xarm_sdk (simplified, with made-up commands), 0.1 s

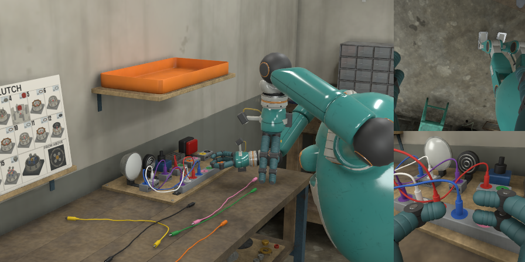R 551 -318 89, 98 17 -10, 17 -98 2, 27, tips 0 -23 129, 12 22 130, -12 21 130. L 233 371 325, 0 0 -100, 0 -100 0, 126, tips 0 75 145, 12 -74 147, -12 -74 147. Base. Camera 77 1616 752, 25 -93 -26, -97 -26 0
right.set_servo_cartesian([550.6, -317.8, 88.9, 169.6, -84.1, 20.4])
right.set_gripper_position(182)
right.move_thumb(0.0, -22.6, 129.4)
right.move_index(11.5, 21.7, 130.4)
right.move_middle(-11.5, 21.4, 130.3)
left.set_servo_cartesian([232.6, 370.6, 325.1, 180.0, 0.0, 0.0])
left.set_gripper_position(850)
left.move_thumb(0.0, 75.1, 145.4)
left.move_index(11.5, -74.0, 146.6)
left.move_middle(-11.5, -74.0, 146.6)
base.move(0.0, 0.0, 0.0)

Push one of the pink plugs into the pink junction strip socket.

right.set_servo_cartesian([539.4, -319.0, 95.3, 173.9, -81.1, 18.1])
right.set_gripper_position(180)
right.move_thumb(0.0, -23.0, 129.7)
right.move_index(11.5, 22.1, 130.5)
right.move_middle(-11.5, 21.1, 130.2)
left.set_servo_cartesian([232.6, 370.3, 325.2, 180.0, -0.1, 0.0])
base.move(0.0, 0.1, 0.0)
